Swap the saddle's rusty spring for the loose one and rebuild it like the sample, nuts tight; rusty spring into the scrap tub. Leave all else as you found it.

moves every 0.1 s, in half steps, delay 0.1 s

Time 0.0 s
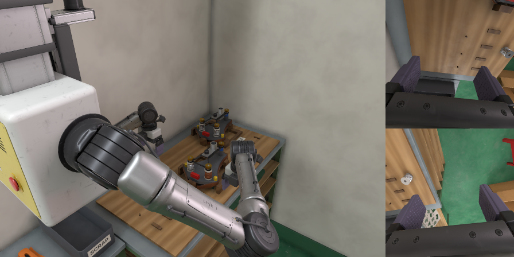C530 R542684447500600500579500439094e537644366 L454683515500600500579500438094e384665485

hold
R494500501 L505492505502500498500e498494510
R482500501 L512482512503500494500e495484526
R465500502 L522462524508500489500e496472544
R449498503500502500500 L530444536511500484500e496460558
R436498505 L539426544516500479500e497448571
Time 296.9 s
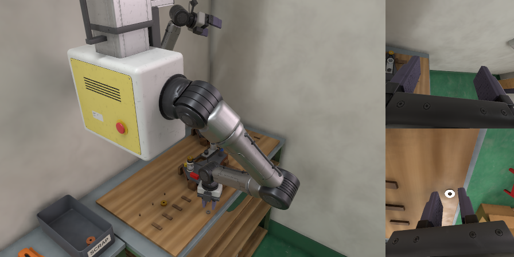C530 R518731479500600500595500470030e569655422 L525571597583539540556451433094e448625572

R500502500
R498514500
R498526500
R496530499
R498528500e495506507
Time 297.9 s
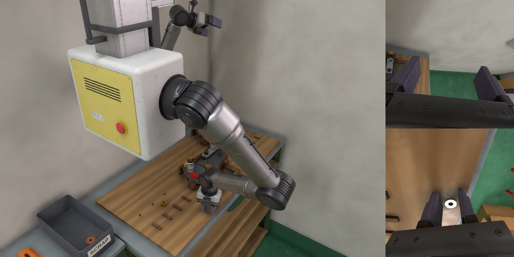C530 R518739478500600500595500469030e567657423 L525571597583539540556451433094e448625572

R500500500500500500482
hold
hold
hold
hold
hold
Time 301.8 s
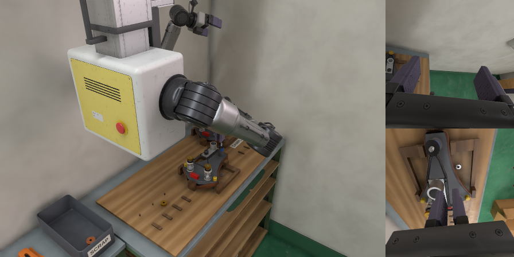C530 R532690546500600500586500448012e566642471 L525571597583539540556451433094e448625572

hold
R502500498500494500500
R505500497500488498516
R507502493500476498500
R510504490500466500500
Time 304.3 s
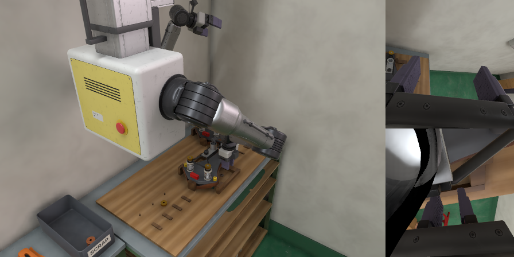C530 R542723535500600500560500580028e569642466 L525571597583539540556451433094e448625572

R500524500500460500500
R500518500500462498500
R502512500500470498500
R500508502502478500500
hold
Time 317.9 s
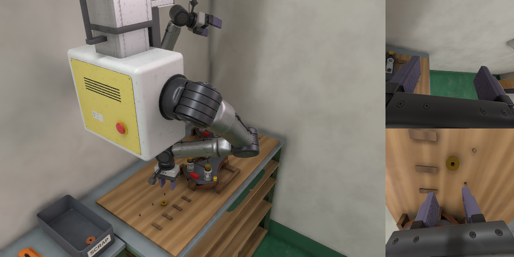C530 R472719492500600500406500534042e550649477 L525571597583539540556451433094e448625572

R478550476
R490536490500496500500
R498518498
hold
hold
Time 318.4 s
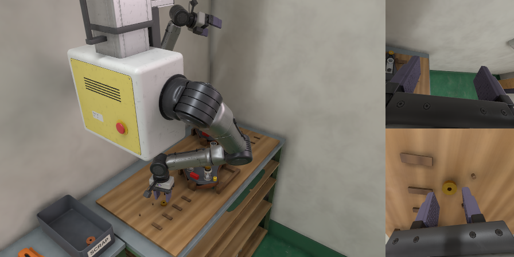C530 R468729487500600500405500530042e543655474 L525571597583539540556451433094e448625572

hold
R500514500
R500528500
R498536500
R498536500
R500528500
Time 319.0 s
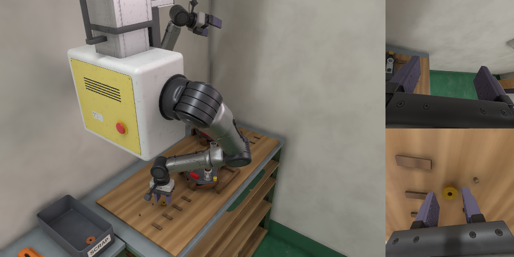C530 R468733487500600500405500530042e542657473 L525571597583539540556451433094e448625572

R500516500
R500506500
R500502500
hold
R502500500500500500482
hold
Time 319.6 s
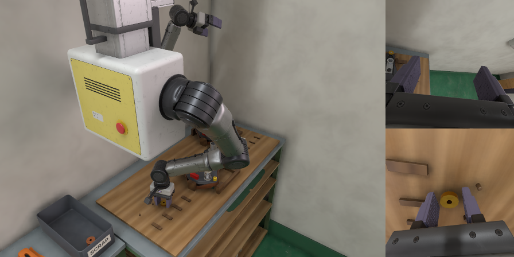C530 R467738487500600500405500530042e541658472 L525571597583539540556451433094e448625572

R500500500
hold
hold
hold
hold
R500500500500500500495
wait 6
R500488500
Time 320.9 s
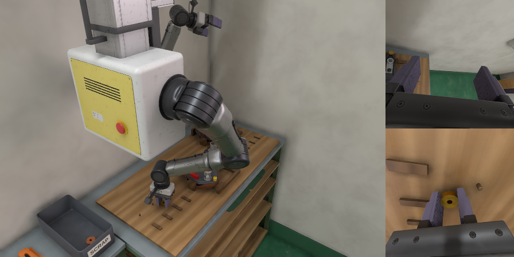C530 R468738487500600500405500530027e541658472 L525571597583539540556451433094e448625572

R502474500
R508452510500498500500
R518436522
R535424541500496500500
R549422556500494500500e552438538
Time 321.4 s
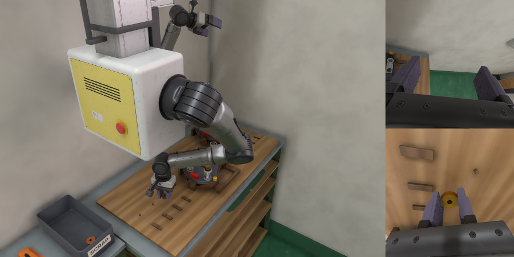C530 R470727490500600500404500529027e545654475 L525571597583539540556451433094e448625572

R561426566500492500500
R563432570500494500500
R565436571500494500500
R566440573500494500500
R568444575500492500500
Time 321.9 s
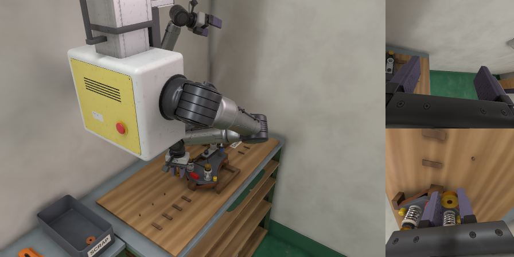C530 R486709507500600500403500523027e558638483 L525571597583539540556451433094e448625572

R567446577500492500500
R568446575500492500500
R572448576500494500500
R571450578500494500500
R571454580500494500500
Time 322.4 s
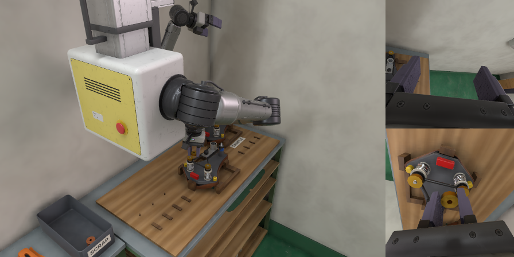C530 R503695526500600500401500517027e568622486 L525571597583539540556451433094e448625572

R571458580500494500500
R573462580500494500500
R575468583500492498500
R574478584500492498500
R573500582500494500500
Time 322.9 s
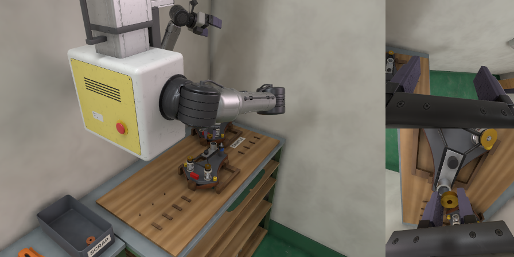C530 R522685547500600500401500511027e571611488 L525571597583539540556451433094e448625572

R569522578502494500500
R555550557502494498500
R534564537502492498500
R513560517
R503544507500496500500e478520508
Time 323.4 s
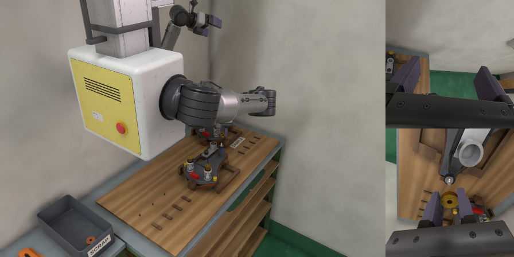C530 R536693562500600500400500506027e565615492 L525571597583539540556451433094e448625572

R500522500
R500508498
hold
hold
R500502500
R500506502
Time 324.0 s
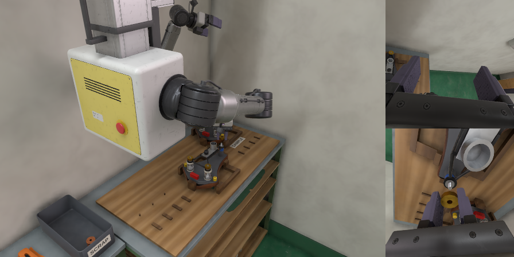C530 R536698563500600500400500504027e562618493 L525571597583539540556451433094e448625572

R500510502
R500510502
R500510502
R500512502
R500512500
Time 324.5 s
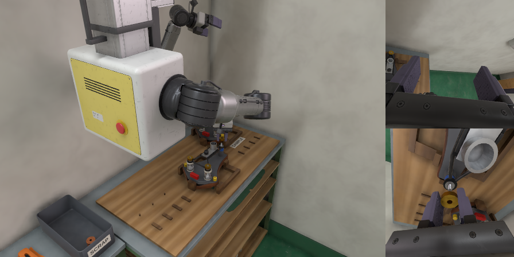C530 R536701563500600500400500504027e561620493 L525571597583539540556451433094e448625572

R500512500
R500512500
R498512500
R500510500
R502508500
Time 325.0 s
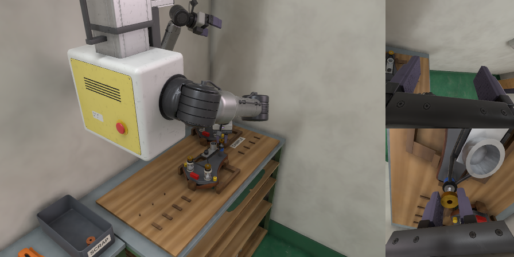C530 R536704563500600500400500504027e559622494 L525571597583539540556451433094e448625572

R500508500
R500508500
R500510500
R502510500
R500508500
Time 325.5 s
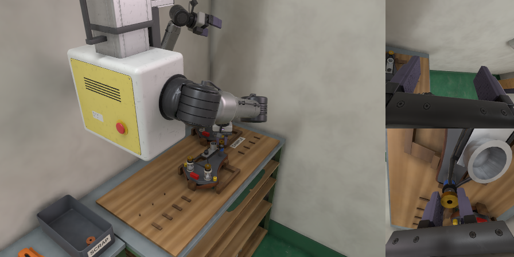C530 R536706563500600500400500504027e558623494 L525571597583539540556451433094e448625572

hold
hold
R500500500
hold
R500500500500508500500
R500500500500546500500
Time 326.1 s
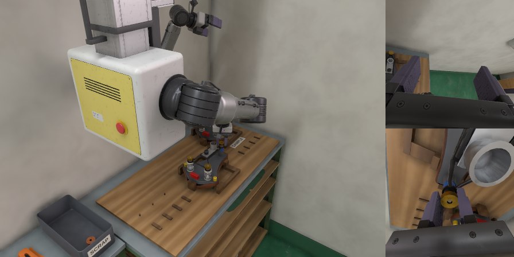C530 R536707563500600500400500504027e557624494 L525571597583539540556451433094e448625572

R500500500500588500500
R500500500500610500500e500504498
R500502500500614500500
R500500500500616500500
R500500500500616500500
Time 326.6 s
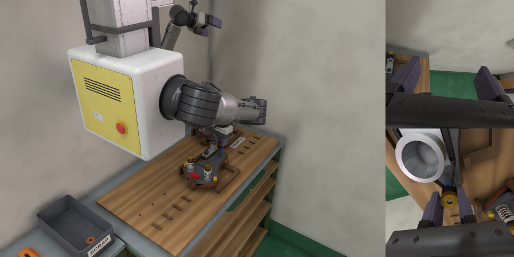C530 R536707563500600500434500575027e557625493 L525571597583539540556451433094e448625572

R500500500500616500500e498508498
R500500500500616500500
R500500500500616500500
R500500500498616500500e496508497
R500502500498616500500
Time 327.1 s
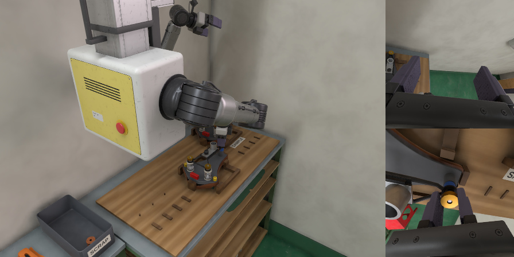C530 R536708563500600500521500598027e557628491 L525571597583539540556451433094e448625572

R500500500500616500500
R500500500500616500500e497510495
R500502500500616500500
R500502502500616500500
R500500500500616500500
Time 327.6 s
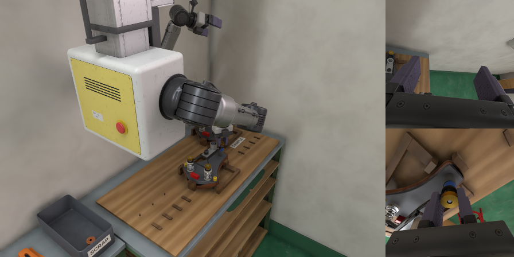C530 R536708563500600500597500523027e556630490 L525571597583539540556451433094e448625572

R500500500500618500500e497512495
R500500500500618500500
R500500500500616500500
R500500500500616500500e495512495
R500500500500616500500
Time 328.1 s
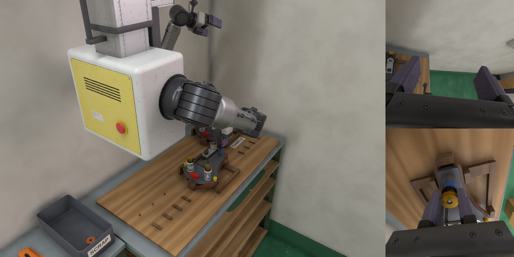C530 R536708563500600500570500428027e555634488 L525571597583539540556451433094e448625572

R500500500500616500500
R500500500500616500500
R500502500500610500500e492514497
R500500500500586500500
R500500500500558500500
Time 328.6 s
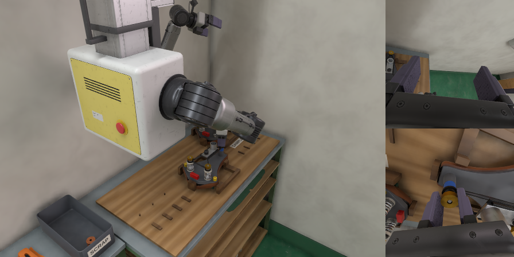C530 R536708563500600500478500402027e553638487 L525571597583539540556451433094e448625572

R500500500500542500500
R500500500500538500500
R500500500500538500500
R500500500500544500500
R500500500500568500500e494506499
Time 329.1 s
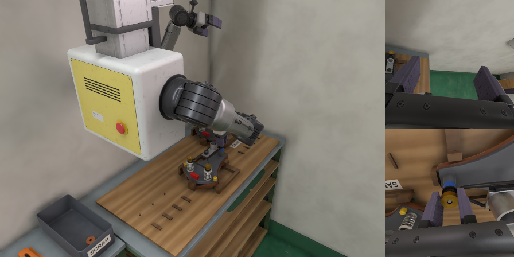C530 R536708563500600500443500418027e552640486 L525571597583539540556451433094e448625572

R500502500500590500510
R500502500500568500509
hold
hold
R500500500500492500500
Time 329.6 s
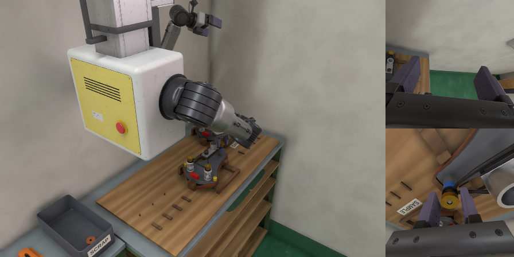C530 R536708563500600500411500454036e550642485 L525571597583539540556451433094e448625572

R500498500500454500500
R500498500500412500500
R500498502500390500500e515480509
R500500500500384500500
R502500500500384500500
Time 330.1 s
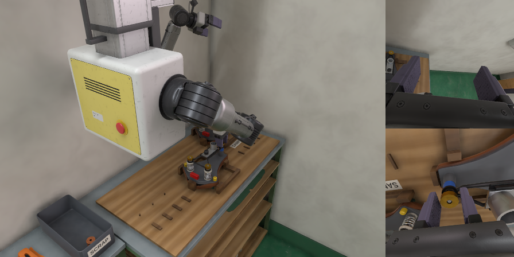C530 R536708563500600500454500411036e552640486 L525571597583539540556451433094e448625572

R500500500500384500500
R500500500500384500500e508480510
R500498500500384500500
R502498500500384500500
R500500500500384500500
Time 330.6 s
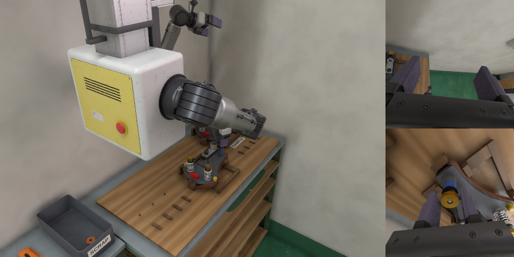C530 R536708563500600500553500415036e554635488 L525571597583539540556451433094e448625572

R500500500500384500500e506482509
R500500500500384500500
R502498500500384500500
R500500500500384500500
R500500500500384500500e505484507
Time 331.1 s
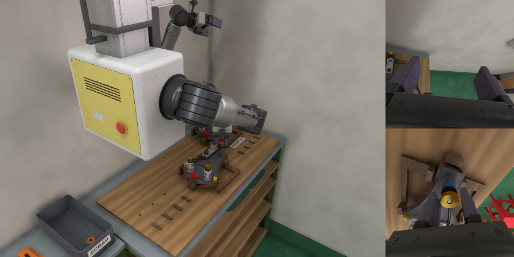C530 R536708563500600500600500501036e556632490 L525571597583539540556451433094e448625572

R500498500500384500500
R500498500500384500500
R500500500500384500500
R500500500500384500500e503486509
R500498500500384500500
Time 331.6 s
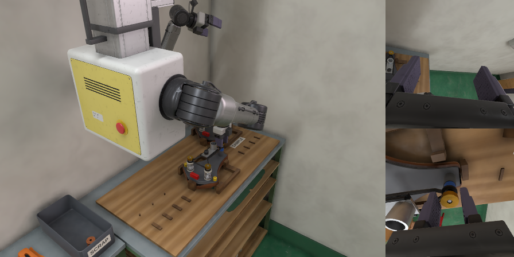C530 R536707563500600500551500586036e557629491 L525571597583539540556451433094e448625572

R500500500500384500500
R498500500500384500500
R500500500500384500500e501488506
R500500500500384500500
R500500500500384500500
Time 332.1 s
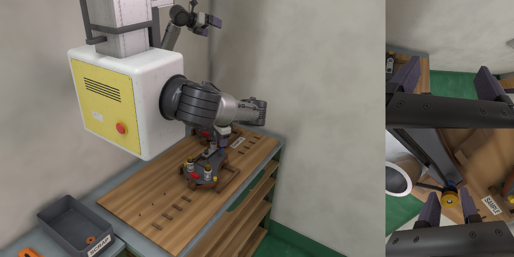C530 R536707563500600500452500588036e557626493 L525571597583539540556451433094e448625572

R498500500500384500500
R500500500502384500500e503488505
R502500500502392500500
R502500500500430500500
hold
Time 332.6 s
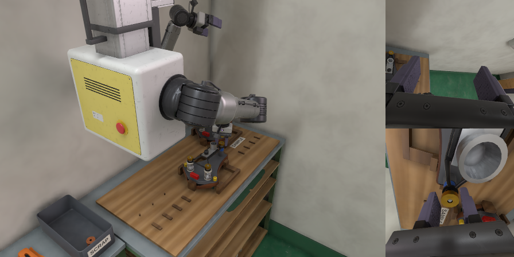C530 R536707563500600500400500509036e558623494 L525571597583539540556451433094e448625572

R498500500
R500500500500500500480
hold
R500500500
hold
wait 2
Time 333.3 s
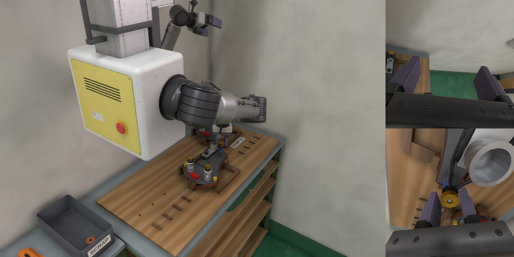C530 R536707563500600500400500504034e557623494 L525571597583539540556451433094e448625572

hold
hold
R500500500500546500500
R500500500500592500500
R500500500500614500500e498506498
R500500500500614500500
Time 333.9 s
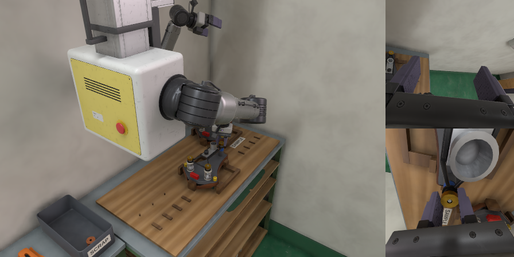C530 R536707563500600500406500534028e557624493 L525571597583539540556451433094e448625572

R500500500500616500500
R500500500500612500500e500506498
R500500500500586500500
R500500500500558500500
R500500500500542500500
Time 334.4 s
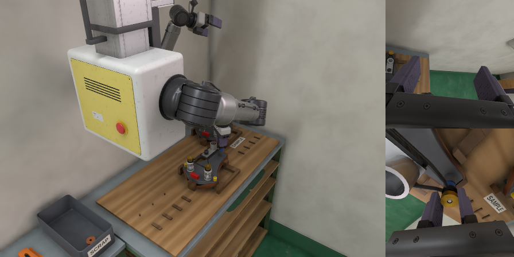C530 R536707563500600500472500596028e557626493 L525571597583539540556451433094e448626572

R500500500500538500500
R500500500500538500500
R500500500500544500500
R500500500500568500500
R500500500500596500500e498506498
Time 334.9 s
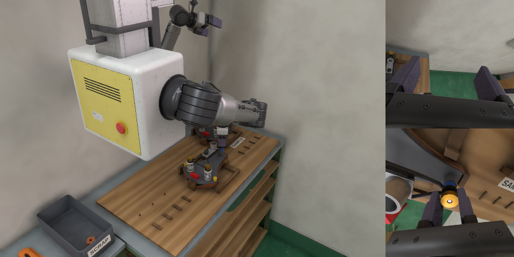C530 R536707563500600500509500600028e557627492 L525571597583539540556451433094e448625572

R500500500500612500500
R500500500500616500500
R500500500500616500500e497510495
R500500500500612500500
R500500500500586500500
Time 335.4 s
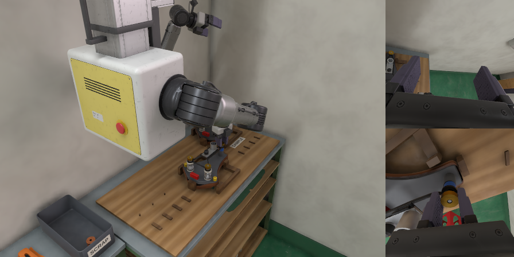C530 R536708563500600500586500551028e556630491 L525571597583539540556451433094e448625572

R500500500500558500500
R500500500500542500500
R500500500500538500500
R500500500500538500500
R500500500500544500500e500500500
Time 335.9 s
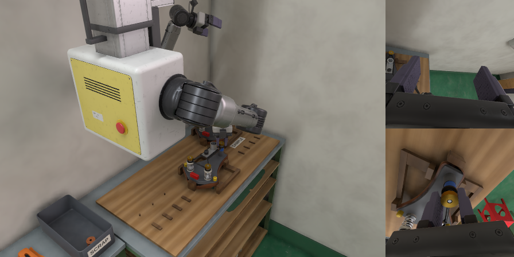C530 R536708563500600500600500498028e556632490 L525571597583539540556451433094e448625572

R500500500500568500500
R500500500500596500500
R500500500500612500500
R500500500500616500500e497512495
R500500500500616500500
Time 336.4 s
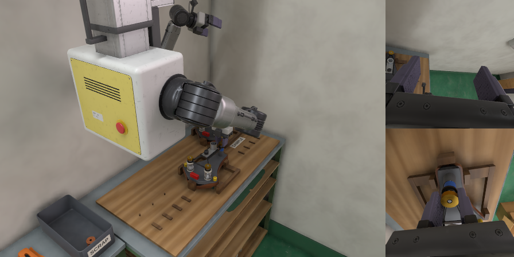C530 R536708563500600500577500436028e555634488 L525571597583539540556451433094e448625572

R500500500500616500500
R500500500500616500500
R500500500500616500500e492514497
R500500500500616500500
R500500500500616500500
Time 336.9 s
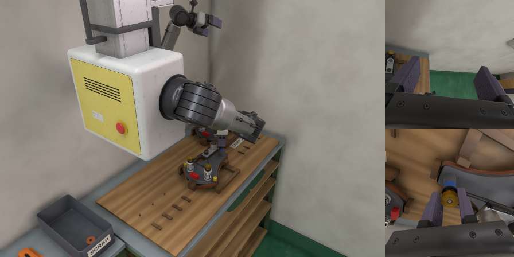C530 R536708563500600500485500401028e553638487 L525571597583539540556451433094e448625572

R500500500500616500500
R500500500500608500510e491512496
R500500500500570500508
R500500500500530500500
hold
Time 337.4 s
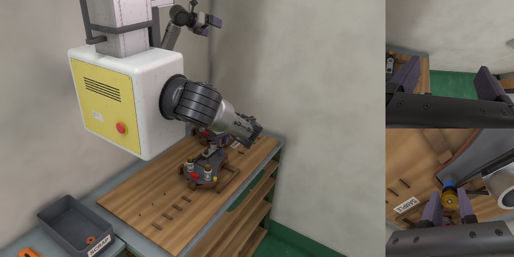C530 R536708563500600500413500451029e551641485 L525571597583539540556451433094e448625572

R500500502500496500500
R500500502500482500500
R500500500500470500500
R500500498500464500500
R500500500500462500500
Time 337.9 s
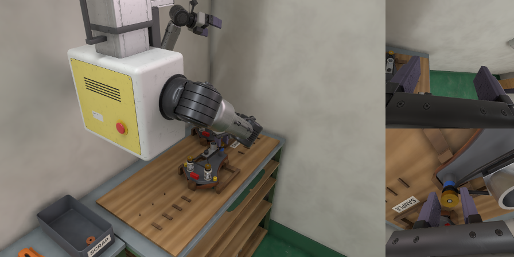C530 R536708563500600500417500445036e551641486 L525571597583539540556451433094e448625572

R500500500500462500500
R500500500500456500500
R500500500500430500500
R500500500500404500500e511482508
R500500500500388500500
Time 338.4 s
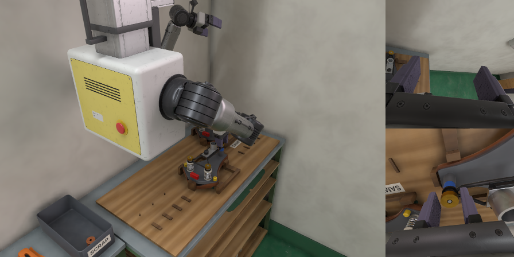C530 R536708563500600500447500415036e552640486 L525571597583539540556451433094e448625572

R502498500500384500500
R500500500500384500500
R500500500500384500500e508482510
R500500500500384500500
R502498500500384500500
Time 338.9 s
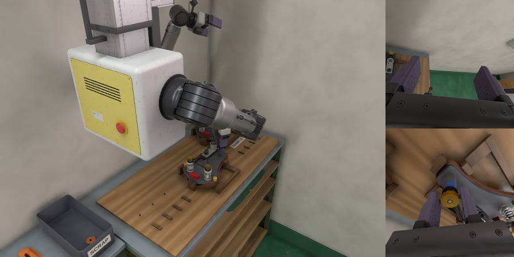C530 R536708563500600500544500410036e554635488 L525571597583539540556451433094e448625572

R500500500500384500500
R500500500500384500500e504484509
R500500500500384500500
R500500500500384500500
R498500500500384500500
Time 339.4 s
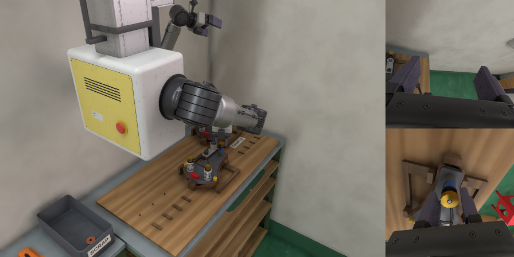C530 R536708563500600500600500491036e556631490 L525571597583539540556451433094e448625572

R500498500500384500500e504484509
R500500500500384500500
R500500500500384500500
R500500500500384500500
R502500500500384498500e503486509
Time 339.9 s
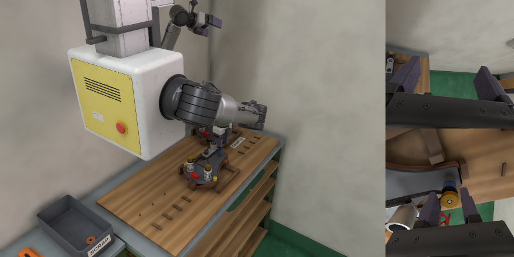C530 R536708563499600500559500581036e557629491 L525571597583539540556451433094e448625572

R500500500500384500500
R500500500500390500500
R500500500500416500500
R500500500500442500500
R500500500500458500500
